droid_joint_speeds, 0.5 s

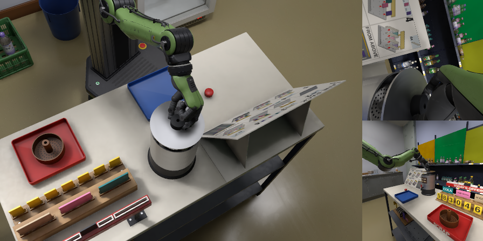R joints 39 26 76 -74 -22, 653 -456 1119, 0 -56 -83, 100 2 -1, 19, tips 15 23 124, 15 72 126, 7 44 63, -10 42 56. Torso joints 863. Base. Camera 918 -890 2058, -24 41 -88, 76 64 9

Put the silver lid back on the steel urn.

[-0.09, -0.01, -0.04, 0.17, -0.02, 0.95, 0.000, 0.000, 0.000, 0.000, 0.000, 0.000, 0.000, 0.000, 0.000, 0.000, 0.000, 0.000, 0.000, 0.000, 0.000, 0.000]
